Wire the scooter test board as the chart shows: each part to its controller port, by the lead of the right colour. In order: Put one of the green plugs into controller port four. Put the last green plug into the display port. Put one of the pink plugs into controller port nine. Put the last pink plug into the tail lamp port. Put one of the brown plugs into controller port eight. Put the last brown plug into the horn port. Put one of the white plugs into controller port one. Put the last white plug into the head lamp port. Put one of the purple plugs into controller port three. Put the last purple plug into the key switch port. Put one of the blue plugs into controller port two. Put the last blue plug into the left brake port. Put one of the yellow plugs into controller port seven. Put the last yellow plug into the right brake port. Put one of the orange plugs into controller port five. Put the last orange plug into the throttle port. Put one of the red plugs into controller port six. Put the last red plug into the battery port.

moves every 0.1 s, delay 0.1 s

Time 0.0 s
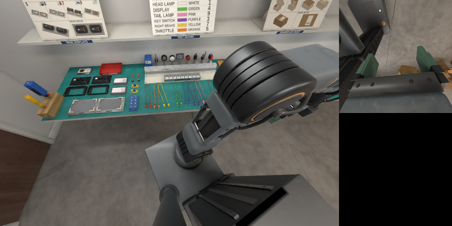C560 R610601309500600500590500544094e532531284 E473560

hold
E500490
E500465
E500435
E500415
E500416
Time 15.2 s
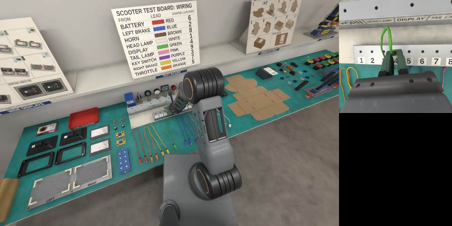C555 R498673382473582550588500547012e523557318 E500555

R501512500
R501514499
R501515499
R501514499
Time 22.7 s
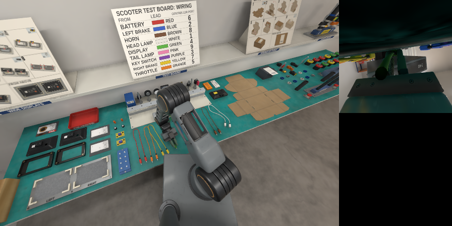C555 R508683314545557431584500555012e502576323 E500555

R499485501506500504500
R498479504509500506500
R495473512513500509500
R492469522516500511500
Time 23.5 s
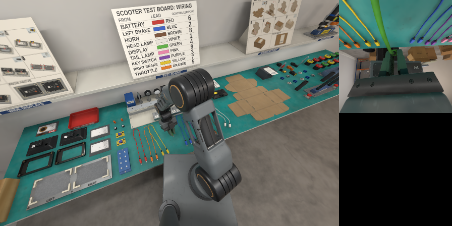C555 R502664331526588460583500556012e513552309 E500555

R480470556522499515500
R481472557522499515500
R486477559522499515500
R493482559523500515500
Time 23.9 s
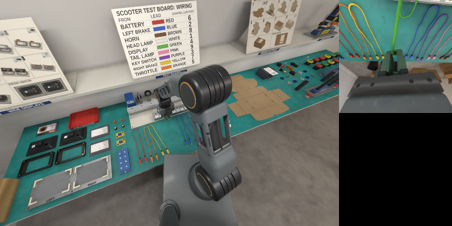C555 R494652354506599490583501556012e519546303 E500555

R501489561523500516500
R506495563522499516500
R510501563521499515500
R511505559520500514500
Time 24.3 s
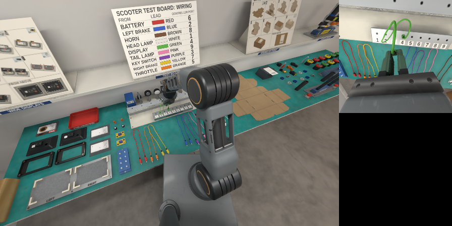C555 R494648380484596521582501557012e524546306 E500555

R510509551517500512500
R508514543514500509500
R505521533509500505500
R502525524506500503500
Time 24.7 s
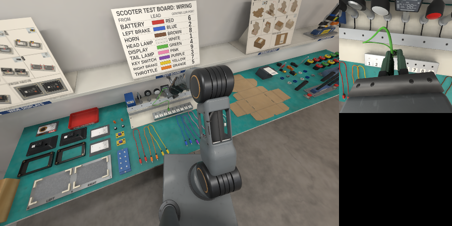C555 R498652400470586542582501557012e527553315 E500555

R501525517503500502500
R500522513502500502500
R499516508
R499510505
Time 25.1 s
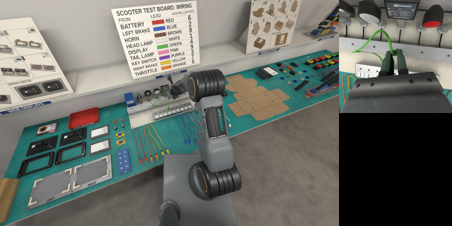C555 R499661407468583546582500557012e527561323 E500555

R500505502
hold
R500500500501500500500
hold
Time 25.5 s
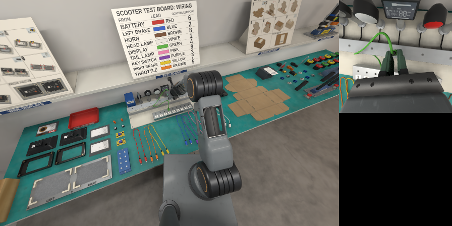C555 R499663408468583546582500557012e527563325 E500555

hold
hold
R500505500
R500509500499500500500
R500510500
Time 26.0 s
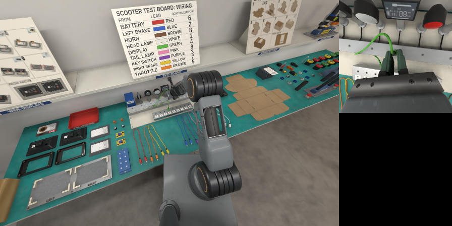C555 R499663408468583546582500558012e527564325 E500555

R500509500
R500511499
R500512500
R500515499
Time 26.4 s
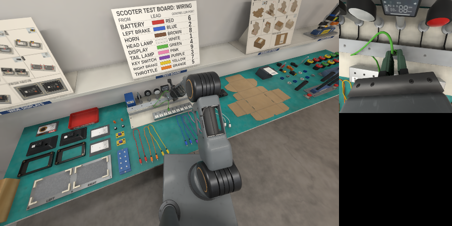C555 R498667408468583546582500557012e527566327 E500555

R500517499
hold
R500511499
R500506499
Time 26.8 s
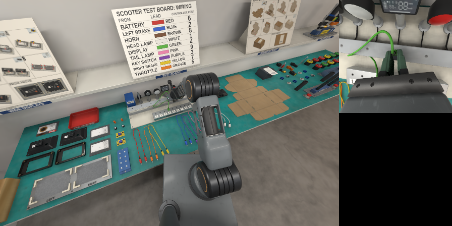C555 R498669409467582547582500557012e526567329 E500555

R500501499
R500500499
hold
R500500499500500500500
